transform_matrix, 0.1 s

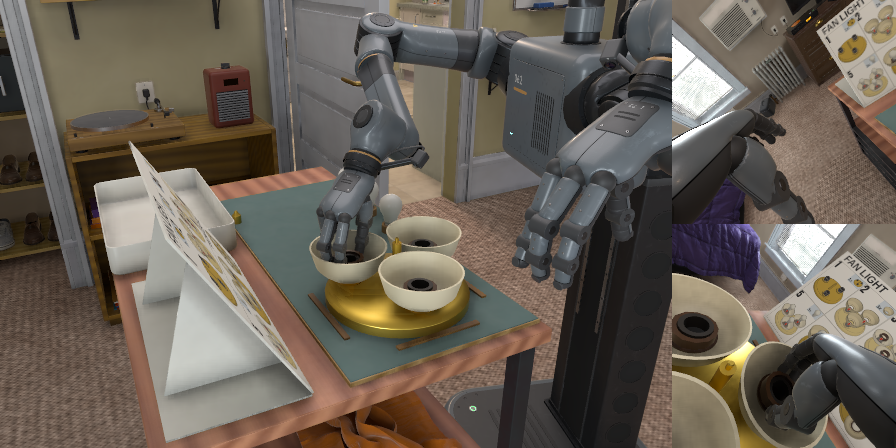R 511 180 83, 4 4 -100, 69 72 6, 44, tips 17 17 124, 26 78 125, 6 77 124, -14 43 56. L 352 572 277, 0 0 -100, -94 -35 0, 96, tips 17 13 122, 29 -106 123, 6 -107 125, -18 -107 121. Camera 630 1012 518, -11 -90 -41, -99 13 -3
right matrix: -0.722 0.691 0.037 0.511 0.692 0.721 0.044 0.180 0.004 0.057 -0.998 0.083; gripper: 0.044; thumb: 0.017 0.017 0.124; index: 0.026 0.078 0.125; middle: 0.006 0.077 0.124; ring: -0.014 0.043 0.056
left matrix: 0.353 -0.936 -0.004 0.352 -0.936 -0.353 -0.004 0.572 0.002 0.005 -1.000 0.277; gripper: 0.096; thumb: 0.017 0.013 0.122; index: 0.029 -0.106 0.123; middle: 0.006 -0.107 0.125; ring: -0.018 -0.107 0.121

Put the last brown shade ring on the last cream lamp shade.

right matrix: -0.722 0.691 0.038 0.511 0.692 0.721 0.044 0.180 0.003 0.058 -0.998 0.080; gripper: 0.029; thumb: 0.019 0.037 0.120; index: 0.025 0.067 0.123; middle: 0.006 0.067 0.122; ring: -0.013 0.043 0.056
left matrix: 0.353 -0.936 -0.004 0.351 -0.936 -0.353 -0.004 0.572 0.002 0.005 -1.000 0.277
